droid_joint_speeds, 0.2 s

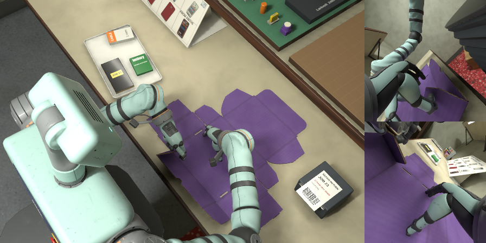R joints 52 22 -53 82 86 -68 -9, 461 41 12, 1 4 -100, 17 99 4, 81, tips 13 -11 103, 18 89 104, 3 90 105. L joints 12 17 -14 119 101 -102 -17, 335 55 68, 1 -35 -94, -4 93 -35, 26, tips 12 -9 91, 14 -58 92, 5 -36 57. Torso joints 295. Base. Camera -35 -471 1312, 31 42 -85, 81 -59 0

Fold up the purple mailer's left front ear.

[0.00, 0.00, 0.00, 0.00, 0.00, 0.00, 0.00, 0.10, 0.000, 0.000, 0.000, 0.000, 0.000, 0.000, 0.000, 0.000, 0.000, 0.03, -0.06, -0.33, -0.01, -0.25, -0.07, 0.03, 0.58, -0.001, 0.005, -0.005, 0.000, 0.000, 0.000, 0.000, 0.004, 0.020, 0.000, 0.000, 0.000, 0.00]
